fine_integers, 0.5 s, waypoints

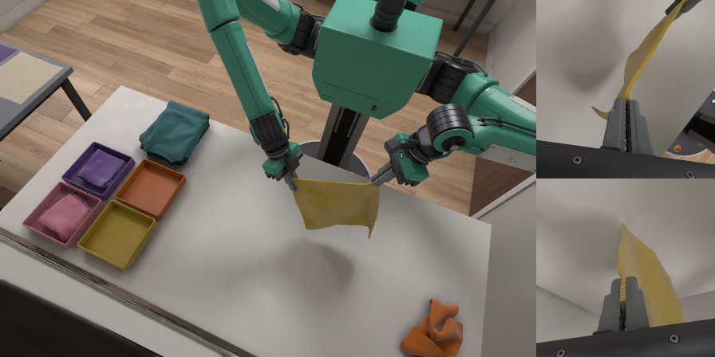R 524 -63 239, 15 51 -85, -96 27 0, 3. L 502 131 381, 17 -32 -93, -88 -47 0, 3. Base. Camera 977 18 1049, -47 -17 -86, -40 91 4
52362,-6323,23911,-16048,21132,4589,310,50207,13115,38120,25054,-14971,4681,259,0,0,0

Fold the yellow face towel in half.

49369,-9129,25931,-19212,21807,2777,346,48274,13439,34479,21654,-17282,5627,335,-5,18,1
